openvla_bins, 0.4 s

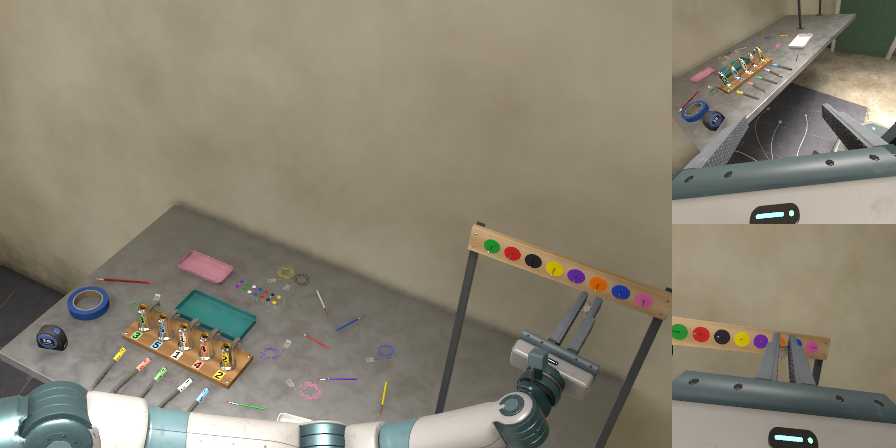R 432 135 1283, 58 -65 50, 81 39 -43, 14. L -866 373 1625, 81 28 52, 24 66 -72, 128. Base. Camera 2347, 5 -78 -63

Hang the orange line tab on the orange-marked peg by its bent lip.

136 119 139 129 128 129 16 128 128 128 128 128 128 255 128 128 128
